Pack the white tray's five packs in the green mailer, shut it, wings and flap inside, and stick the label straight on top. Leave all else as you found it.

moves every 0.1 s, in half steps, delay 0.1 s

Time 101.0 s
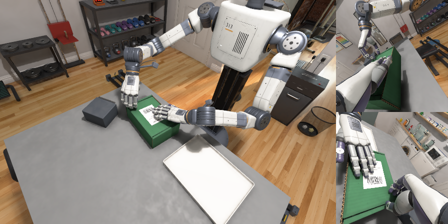C547 R473640386499600497496497400023t515528624i521566625m504566625r487567621l473569610e491616487 L519653370482597517583524450030t555396575i527356597m505347603r483355597l460377585e619639369

L469508521e483484484
L467508507e477482484
Rt499497500 L464506492e471482487
L465506481m498504504r500500501e470476482
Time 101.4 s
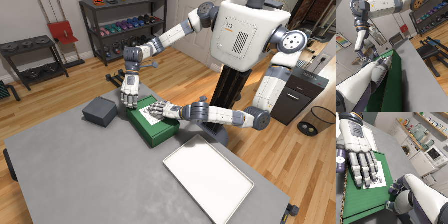C547 R473640386499600497496497400023t515528625i521566625m504566625r487567621l473569610e491616486 L513654374482597517583524449030t555396575i527356597m508347602r483355597l460377585e615636367

L471506471e479470471
L484508465m496504504e488474472
L500506463499498496500r499500500
L514506463m495504505r499500500
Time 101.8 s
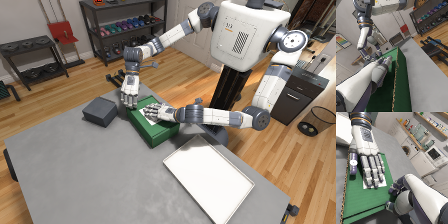C547 R473640386499600497496497400024t515528624i521566625m504566625r487567621l473569610e491616487 L509654370482597517582524449030t555396575i527356597m508346601r483354597l460377585e613631362

Rt500497501 L524506460m495505506
L526506461m495505506r500501500
L526506461
L524506462
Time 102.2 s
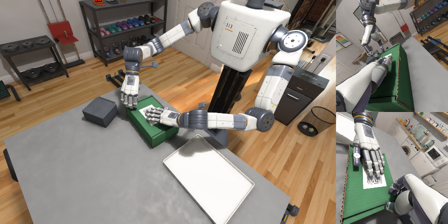C547 R473640386499600497496497400024t515527624i521566625m504566625r487567621l473569610e491616487 L512653364482597517583524449030t555396575i527356597m504346601r482354596l460377585e616631360

L524506462r500502501
L527506463m499505506
L527506463
L525506464m500506506r500502502
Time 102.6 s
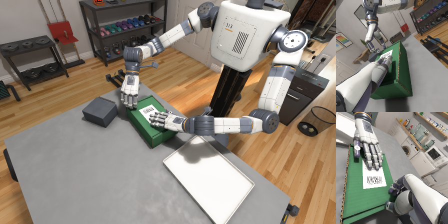C547 R473640386499600497496497400024t515528624i521566625m504566625r487567621l473569610e491616487 L518653357482597517583524449030t555396575i527356597m503346601r482355596l460377585e620630357

L516506475m500507507r500501502
Lm500506506r500501502
Rt500497501 Lr500501503
hold
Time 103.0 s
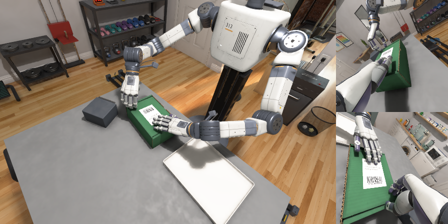C547 R473640385499600497496497400024t515528624i521566625m504566625r487567621l473569610e491616487 L521653353482597517583524449030t555396575i527356597m503346602r482355597l460377585e622629356

Rt499496501 Lm500506506r500500501
R498506501t500482500i500512500m500512500r500512500l500512500 L501498496r500501501
R498488501t500479500i500513500m500513500l500513500 L501478496r500502502
R490470509t500478499r500511500 L509458487m500505505r500501500
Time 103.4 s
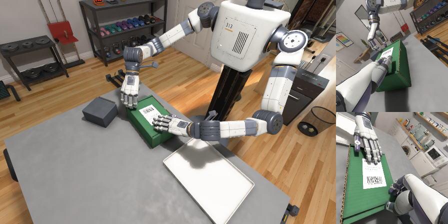C547 R473640385499600497496497400027t515526624i521568625m504569625r487569622l473571610e491616486 L521653352482597517583524449029t555396575i527356597m504347602r483355598l460377585e622629356

R476458524t500491499 L522444475r500499498
R460466543t500503500 L542444459m501496496
R446484557t500507500 L557452444m501495495
R437498564 L563462436
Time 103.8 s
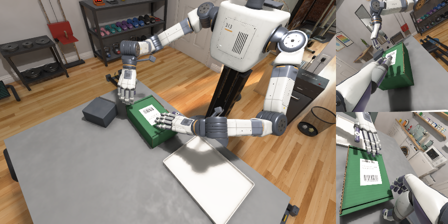C547 R468634390499600497496497400057t515508624i521579625m504579625r487580622l473582610e489613489 L525643348483597516583523449027t555396575i527356597m504351607r483356598l460377585e624626351

R431502565t500504500 L564464434m500498498e537480477
R446500553 L552470448e527484484
R473500529 L528484473
hold
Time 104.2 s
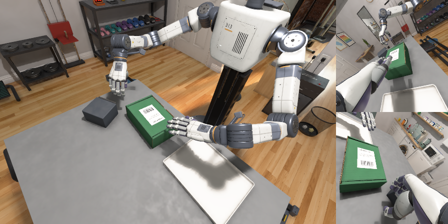C547 R456633403500600497496497400050t515514624i521579625m504579625r487580622l473582610e488610499 L538635335483597516583523449030t555396575i527356597m504347602r483355597l460377585e632621346

L499502498
hold
R500500500
hold
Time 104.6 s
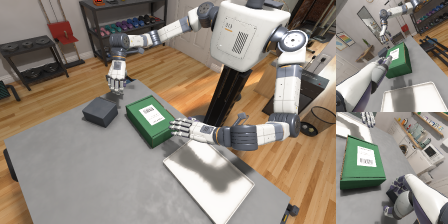C547 R455633403500600497496497400050t515515624i521579625m504579625r487580622l473582610e488610499 L538635334484597516583523449030t555396575i527356597m504347602r483355597l460377585e632621346

hold
hold
hold
hold
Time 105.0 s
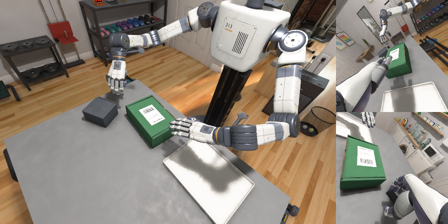C547 R455633403500600497496497400050t515515624i521579625m504579625r487580622l473582610e488610499 L538635334484597516583522449030t555396575i527356597m504347602r483355597l460377585e632621346

hold
hold
hold
hold
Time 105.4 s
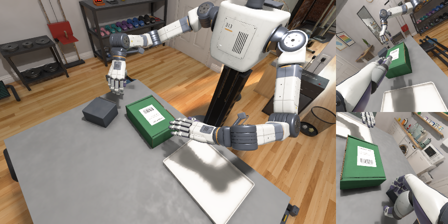C547 R455633403500600497496497400050t515515624i521579625m504579625r487580622l473582610e488610499 L538635334484597516583522449030t555396575i527356597m504347602r483355597l460377585e632621346

done
